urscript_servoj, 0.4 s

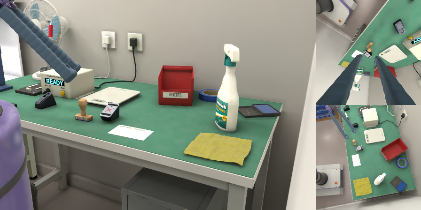R joints -55 39 113 -51 55 146, 566 313 978, 42 -52 -75, 77 63 0, 70. Torso joints 211. Camera -116 -460 1203, 80 50 -33, 54 -84 1
servoj([-0.9663, 0.6818, 1.9671, -0.8934, 0.9652, 2.5540])
rq_move(161)
set_torso([0.211])

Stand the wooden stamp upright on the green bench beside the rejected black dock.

halt
